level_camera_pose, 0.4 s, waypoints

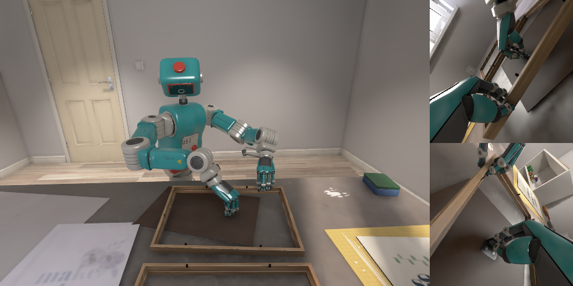R 30 370 503, 0 100 0, 89 0 -45, 0, tips 10 30 81, 17 31 82, 4 32 81, -8 30 79, -18 30 73. L 126 341 569, -4 98 -18, 23 19 95, 4, tips 10 -23 82, 15 -37 83, 3 -37 82, -8 -33 80, -19 -33 72. Camera 385, -1 32 95, 100 3 0
R507592376500600500589500455000t500500500i500500500m500500500r500500500l500500500 L532585392496598482523519595004t500500500i500500500m500500500r500500500l500500500

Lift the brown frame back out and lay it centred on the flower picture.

R507592378500600500571500430000t501514493i496493496m499498499l500501500 L531585393496598482525518595000t498483493i497510495m500501500r501504498
